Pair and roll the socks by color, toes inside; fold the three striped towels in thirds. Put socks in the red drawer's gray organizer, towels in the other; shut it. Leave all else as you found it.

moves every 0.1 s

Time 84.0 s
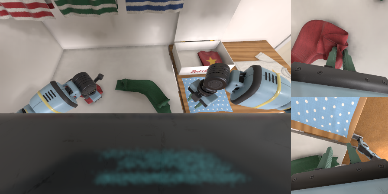C562 R560630309500600500553501415040e626569268 L423648330478595522567531433017e382590263 E500562

L499501501500500500495
hold
L500500500500500500496
hold
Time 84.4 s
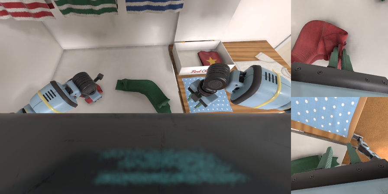C562 R560630309500600500553501415040e626569268 L423648331478595522567531433009e382590263 E500562

L500501500500500500497
hold
hold
hold
L500501500500500500497
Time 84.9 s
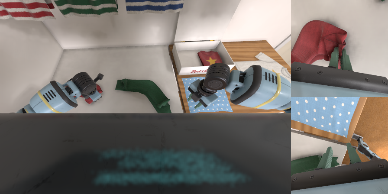C562 R560630309500600500553501415040e626569268 L423648331478595522567531433007e382590263 E500562

L500501500500500500505
L500501499499500500505
hold
L500501500500500500500
hold
